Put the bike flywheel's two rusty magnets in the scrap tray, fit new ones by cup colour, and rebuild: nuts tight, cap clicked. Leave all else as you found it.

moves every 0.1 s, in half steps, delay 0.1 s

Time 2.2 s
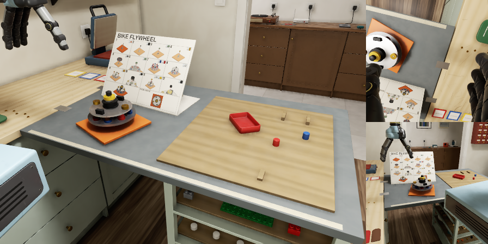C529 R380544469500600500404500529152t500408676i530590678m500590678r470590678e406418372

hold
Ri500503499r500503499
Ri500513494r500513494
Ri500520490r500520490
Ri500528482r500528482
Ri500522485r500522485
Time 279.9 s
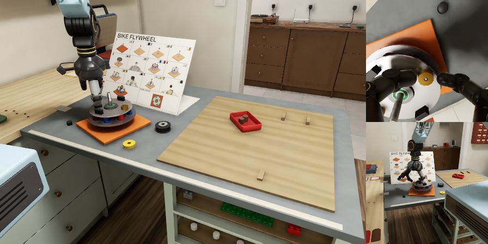C529 R416599473498600505461494592030t500472658i530624657m500525660r470625657e421439398

hold
hold
R503504500t500501500m500499500
R503506500t500505500m500495500
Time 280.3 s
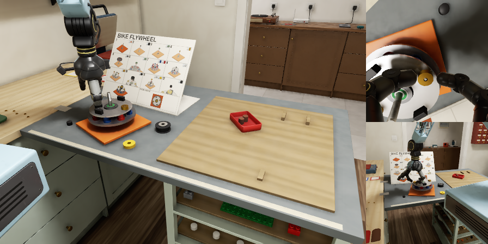C529 R416599473498600505460494591030t500472658i530624657m500525660r470625657e422439398

hold
R500500500500498500500m500495500
Rt500498500m500495500
Rt500499500m500499500
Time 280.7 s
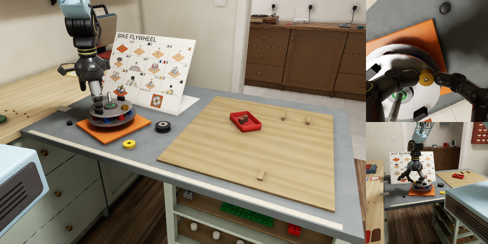C529 R416600473498600505459494591022t500476658i530624657m500521660r470625657e422439398

Rt500505497i500497503m500491495r500496503
Rt500512494i500494505m500483490r500493506
Rt500516492i500493506m500477486r500493506
Ri500492506r500492506
Rt500516493i500492506m500477487r500492506
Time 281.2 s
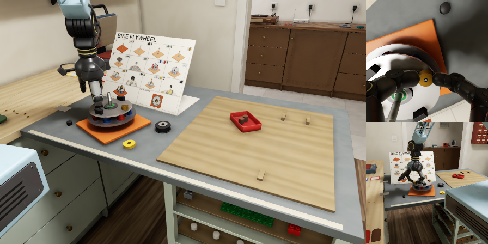C529 R416600473498600505459494591018t500477657i530620661m500518659r470619661e422439399

Ri500492506r500492506
Ri500492505m500476487r500492505
R501498502i500492505r500492505
Rt500515492i500492505m500476486r500492505
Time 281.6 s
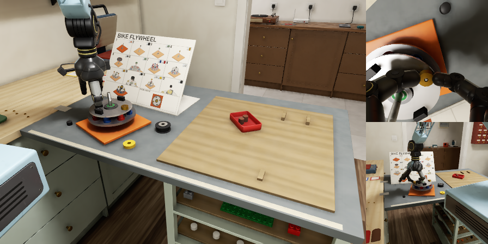C529 R416600473498600505459494591017t500478657i530611668m500518659r470610668e422439399

Ri500492505r500492505
Ri500492505r500492504
Ri500492504
R501498502500506500500
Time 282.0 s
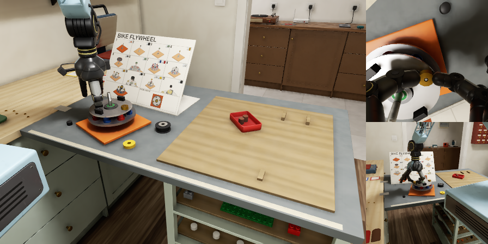C529 R416600473498600505459494591017t500478657i530601673m500518659r470601674e422439399

R501498502500520500500r500496501
R501498502500530500500i500498501
R500498500500532500500
R500498500500530500500
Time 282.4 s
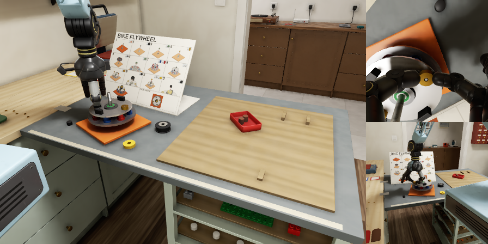C529 R416600473498600506471494595017t500478657i530596676m500518659r470595676e420439399

R500498500498530501500
R500498500500526500500
R500498500500520500500
R500500500500494500500
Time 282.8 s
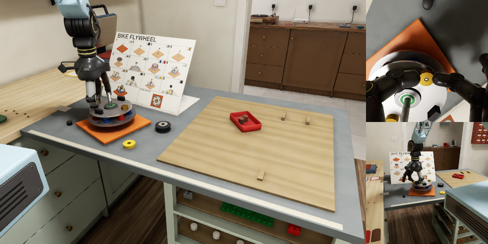C529 R417600473499600506491494599018t500477657i530595676m500518659r470594676e416439399

hold
hold
hold
hold
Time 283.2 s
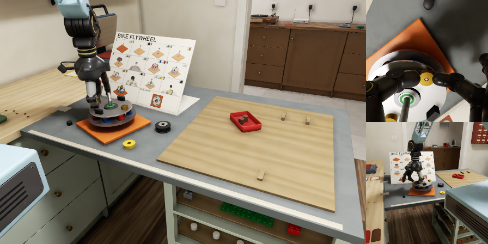C529 R417600473499600506487494599018t500478657i530595676m500518659r470594676e417439399

Rt500510495m500483491
Rt500502499m500495498
Rt500499500m500499500
Rm500501500
Rt500499500
R500500500500500500500
Rt500497500i500504498m500504500r500504498
Rt500492501i500514492m500509500r500513493
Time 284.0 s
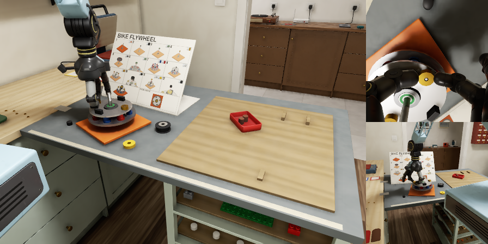C529 R417600474499600506488494599022t500475658i530595676m500521660r470594676e417439399

Rt500491501i500519489m500510500r500517491
Rt500495500i500519488m500505500r500521488
Rt500497501i500516488r500514491
Rt500499500i500511491m500499500r500511492
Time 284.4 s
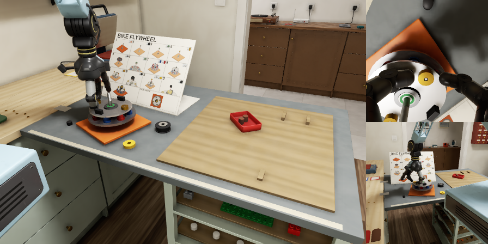C529 R416600474499600506488494599038t500468658i530614665m500529660r470614665e417439399

R502502499i500508494r500508493
hold
Rt500500501r500504497
R500502500t500501501
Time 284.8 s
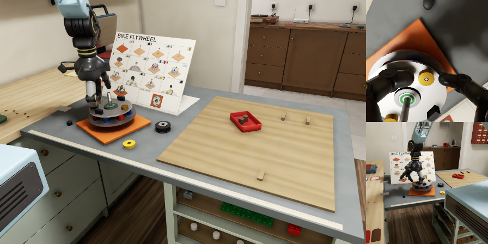C529 R417600473499600506488494599037t500468657i530625657m500528660r470623658e417439399

hold
hold
R500478500
R500452500
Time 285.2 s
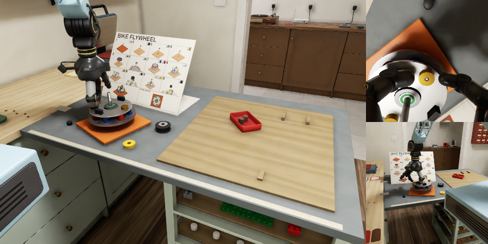C529 R417600473499600505488495599037t500469658i530624657m500528660r470625657e417439399

R500442500t500501500i500500499
R500450500
R500472500i500501499
R500490500i500505496
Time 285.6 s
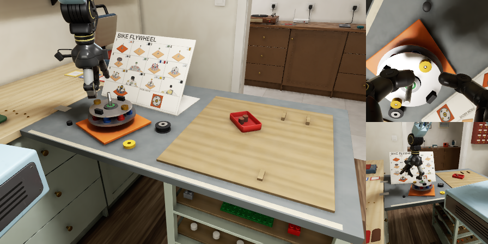C529 R417589474499600506488494599036t500469658i530621660m500528660r470624657e417433393

Ri500505496
Ri500503497
hold
Rt500493507m500507507
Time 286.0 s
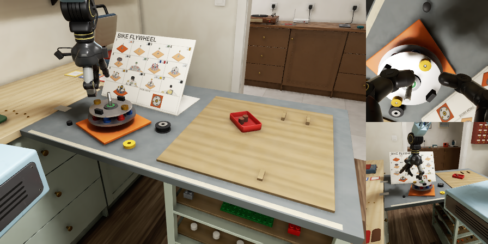C529 R417588473499600506488494599036t500469658i530624658m500528660r470624657e417433392

Rt500475518i500503497m500526517
Rt500452520m500548519
Rt500449512m500553510
Rt500464503
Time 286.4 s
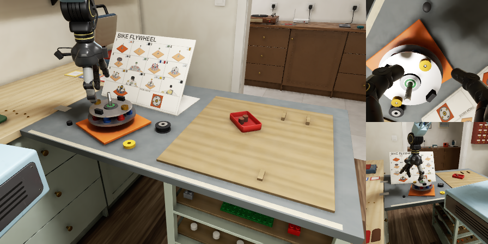C529 R417588473499600506488494599101t500439678i530622659m500563680r470624657e417433392

Rt500479497m500518498
Rt500489497
Rt500494498i500503497
R500498500t500499499i500502498m500498500
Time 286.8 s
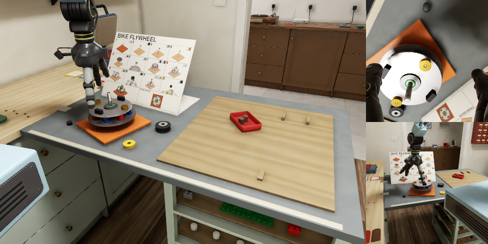C529 R417588473499600506488494599152t500409677i530623659m500591678r470624657e417433392

R502492499t500505500m500494500
R506486498t500508500m500491500
R516486494500498500500t500510500m500490500
R526492491498496501500t500510499m500490499
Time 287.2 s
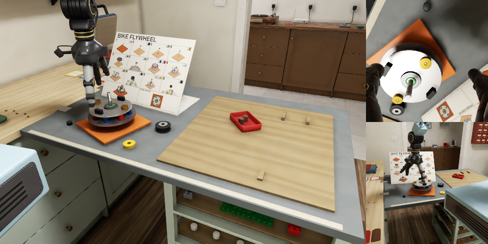C529 R417586473499600506488494599145t500415676i530622660m500583679r470624657e417432391

R537494488497494500500t500509499m500490499
R544494487499494498500t500507499m500490499
R547496484500494500500t500506500m500490500
R550498485498494501500t500506500m500489500
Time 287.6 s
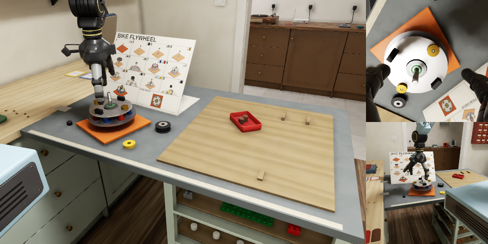C529 R425585470499600505483495598122t500425676i530622660m500570678r470624657e421431389

R550500485498494501500t500507500m500488500
R547500484499494498500t500508500m500488500
R547502484499496498500t500508500m500488500
R548504483500496500500t500508500m500489500
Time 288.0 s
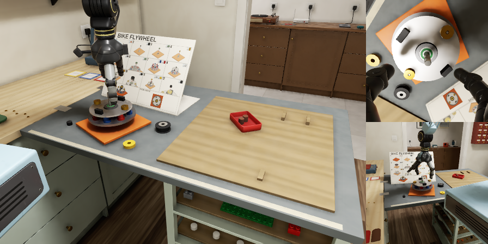C529 R436585467499600504479496598101t500432676i530622660m500557678r470624657e427430387

R550508485500494500500t500509500m500490500
R548508483499494498500t500509500m500495500
R547514484497494500500t500510500m500496500
R547518484497494500500t500510500
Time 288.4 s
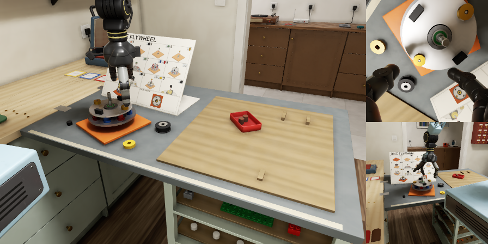C529 R447587463499600503475497597082t500441676i530622660m500547678r470624657e433431385

R545520486500494500500t500509500
R542524485500496500500t500499500m500498500
R541528487499496498500t500506499i500501499m500488498r500498502
R539528488499494498500t500501500i500503497m500499500r500500499
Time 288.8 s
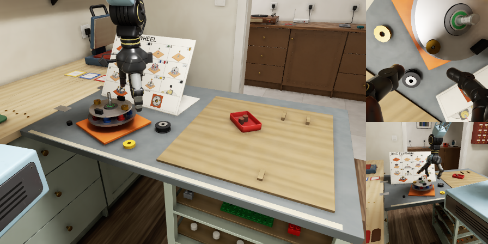C529 R456592460498600502471497596073t500448676i530622660m500544678r470624657e440433386

R539528488t500505500m500502501
R541528487500496500500i500505496m500506501
R541530487500494500500r500505496
R540528485499494498500r500505496
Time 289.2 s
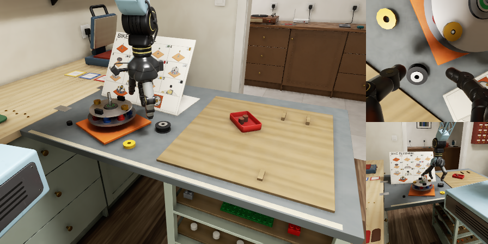C529 R465598458499600502467498594069t500452676i530623659m500544678r470620661e446437388

R537526488499496498500i500501499
R534524490500496500500
R531522490500496500500
R526518491
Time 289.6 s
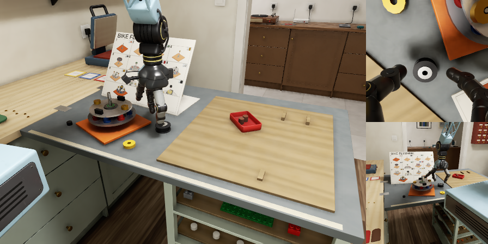C529 R473604455499600501464499593069t500453676i530625657m500544678r470625657e452441389

R518512493502498499500
R513510494
R507506496
hold
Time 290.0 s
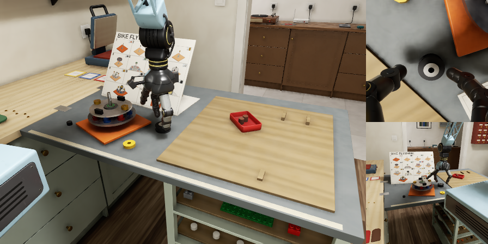C529 R477607453499600501462498593069t500453676i530625657m500544678r470625657e455443389

R500500500
hold
hold
R500502503499498498500
R498502507
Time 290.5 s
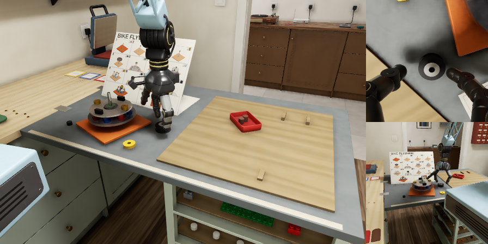C529 R477607454499600501463498593069t500453676i530625657m500544678r470625657e455443389

R498502510
R501502510500498500500
R501502510
R499504508
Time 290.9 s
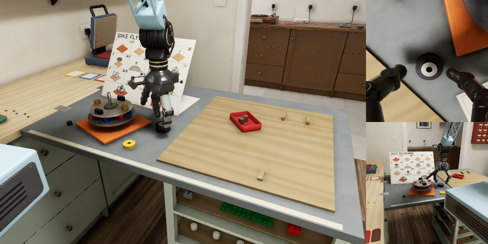C529 R477607455500600501461499592069t500453676i530625657m500544678r470625657e455444390

R499506506
R500508503
R500510500
R499512498
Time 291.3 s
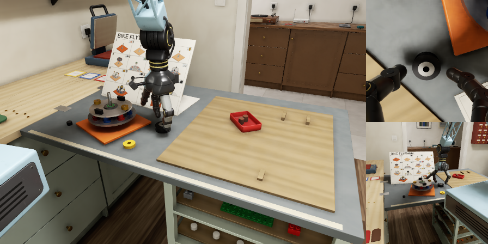C529 R477609457500600501461499592069t500453676i530625657m500544678r470625657e455445392

R499510498
R500510500
R500510500
R500510500
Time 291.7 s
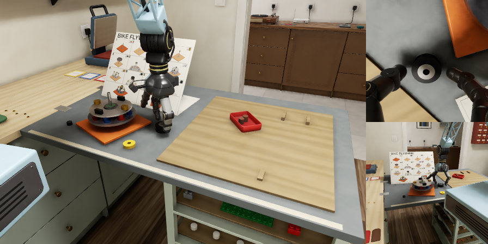C529 R476611457500600501461499592069t500453676i530625657m500544678r470625657e455447393

R500510500
R500510500
R500510500
R500510500
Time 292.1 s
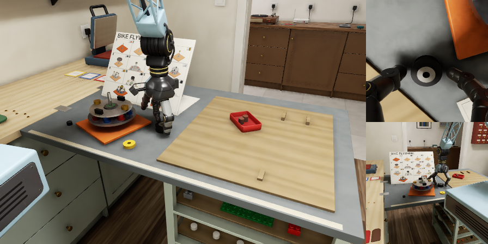C529 R476613457500600501461499592069t500453676i530625657m500544678r470625657e456448394

R502510499
R502510499
R500500500
hold
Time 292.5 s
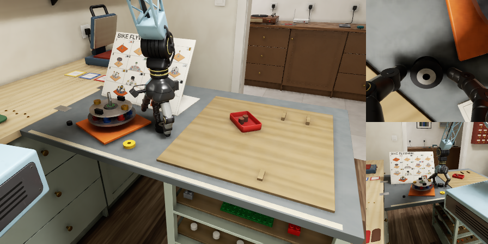C529 R477615456500600501461499592068t500453676i530625657m500545678r470625657e456449395

hold
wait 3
Rt500502500m500498500
Rt500506500m500495500
R502500499500498500500t500509500m500491500
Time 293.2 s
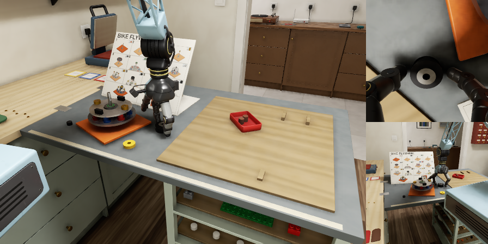C529 R477615457500600501461499592068t500453676i530625657m500544678r470625657e456449395

Rt500512500m500489500
R500500500t500512500m500488500
Rt500503500m500497500r500499500
R498500501501498502500t500506498i500496503m500490497r500497502
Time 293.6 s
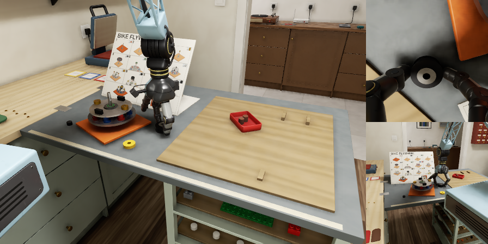C529 R477614456500600500460500592050t500462676i530625657m500535678r470625657e456449394

Rt500512496i500493506m500481494r500493506
Rt500516496i500493506m500477493r500492506
Ri500492506r500492506
Rt500516496i500492506m500478494r500492506
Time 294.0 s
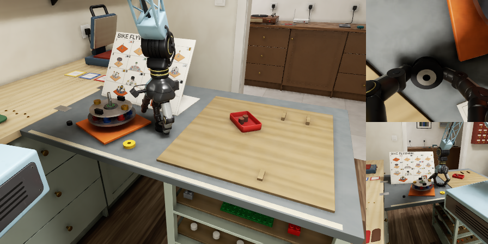C529 R477615457499600501459499591044t500464675i530619661m500532677r470619661e457449394

R502500499i500492506r500492505
Ri500492505r500492505
R500494500i500492505r500492505
R500484500i500492505r500492505
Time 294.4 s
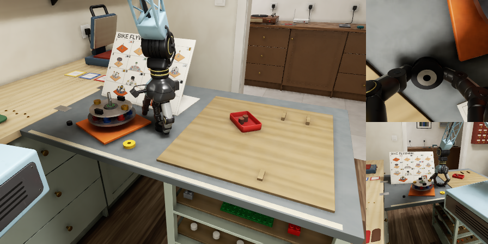C529 R477615456499600501459499591044t500465675i530610668m500532677r470609668e457449394

R500462500i500492505r500492504
R500438500i500493504r500492504
R494410502500496500500r500492504
R484394506500486500500
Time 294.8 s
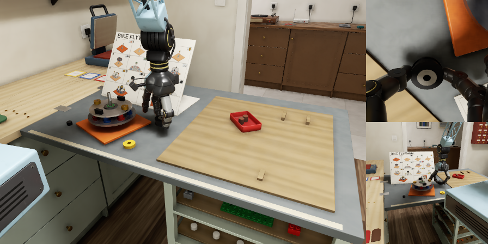C529 R477607457499600501459499591044t500465675i530601674m500532677r470600673e455444390

R462396514500466500500
R439408520498446501500t500514496i500498501m500477493
R417424528497430500500
R405438533498418501500
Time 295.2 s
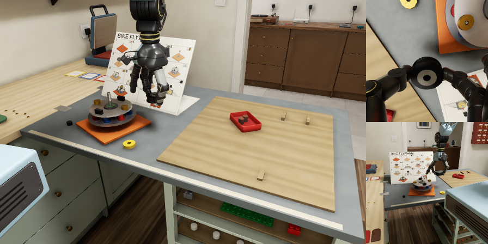C529 R469585459499600501439498579044t500465675i530599675m500532677r470594676e450433380

R395458536498410501500
R393478537500406500500
R392502536500406500500
R396516535498410501500
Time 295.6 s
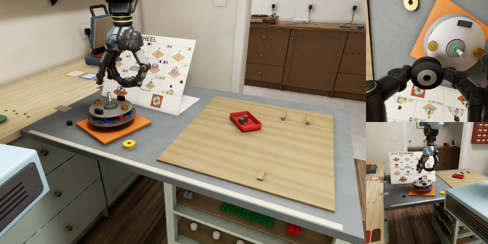C529 R447576466499600500403499525044t500465675i530597676m500532677r470594676e446430379

R419520528500430503500
R444514521501452502500
R468506508501474502500
R487502503501490502500
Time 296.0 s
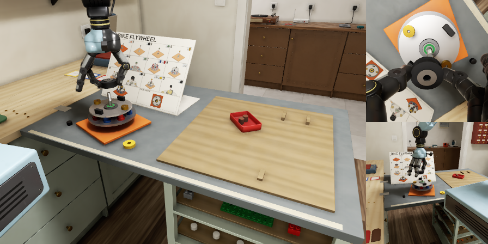C529 R429579473499600499404499471043t500466675i530597676m500532677r470594676e446435386

hold
R500500500
R498500501500500500500
hold
